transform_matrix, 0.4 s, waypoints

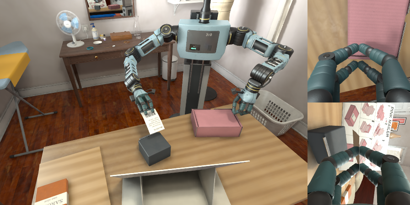R 670 -237 960, 75 58 -31, 24 20 95, 0, tips 19 -4 129, 19 6 130, -19 6 130, -19 -4 129. L 552 199 931, 4 -20 -98, -98 -22 1, 0, tips 19 6 130, 19 -7 130, -19 -8 130, -19 5 130. Base. Camera 1327 -73 1520, -79 -17 -60, -19 98 -2
right matrix: -0.611 0.239 0.755 0.670 0.792 0.196 0.579 -0.237 -0.009 0.951 -0.309 0.960; gripper: 0.000; thumb: 0.019 -0.004 0.129; index: 0.019 0.006 0.130; middle: -0.019 0.006 0.130; ring: -0.019 -0.004 0.129
left matrix: 0.217 -0.975 0.039 0.552 -0.954 -0.221 -0.204 0.199 0.208 0.007 -0.978 0.931; gripper: 0.000; thumb: 0.019 0.006 0.130; index: 0.019 -0.007 0.130; middle: -0.019 -0.008 0.130; ring: -0.019 0.005 0.130
base: 0.000 0.000 0.000

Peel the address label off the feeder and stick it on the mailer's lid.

right matrix: -0.545 0.246 0.801 0.636 0.838 0.160 0.521 -0.172 0.000 0.956 -0.294 0.962; thumb: 0.019 0.012 0.120; index: 0.019 -0.022 0.111; middle: -0.019 -0.023 0.111; ring: -0.019 0.022 0.111
left matrix: 0.220 -0.975 0.034 0.552 -0.952 -0.222 -0.212 0.199 0.215 0.014 -0.977 0.931; thumb: 0.019 0.004 0.130; index: 0.019 -0.003 0.129; middle: -0.019 -0.005 0.129; ring: -0.019 0.001 0.129
base: 0.000 0.000 -0.001
